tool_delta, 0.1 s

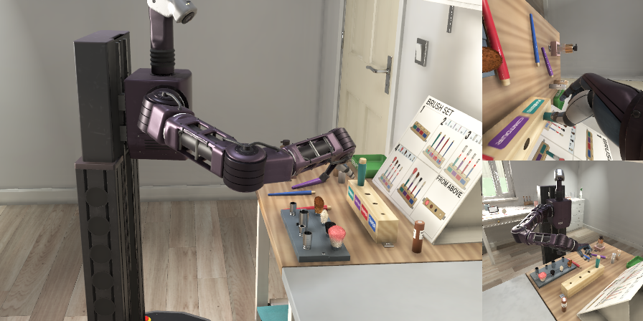R 285 533 1483, 58 72 38, -44 -12 89, 15, tips 12 20 105, 12 59 105, 5 36 62, -8 34 55, -18 33 50. Base. Camera 637, 0 32 95, 100 -1 0

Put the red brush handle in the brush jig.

R513501501504521507501t500500500i500500500m500500500r500500499l501500499 B500500500
